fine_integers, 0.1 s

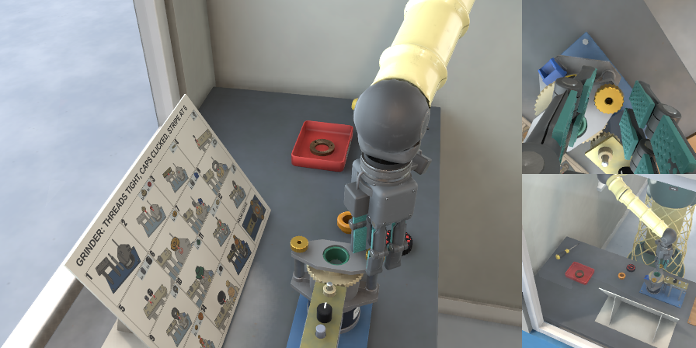R 764 30 173, 0 0 -100, -44 90 0, 36. Base. Camera 844 585 760, 11 -77 -63, -99 -10 -5
76399,3012,17336,7009,-30578,49,3624,0,0,0

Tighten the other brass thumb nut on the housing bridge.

76411,3018,17321,6938,-30594,50,200,-2,5,-2
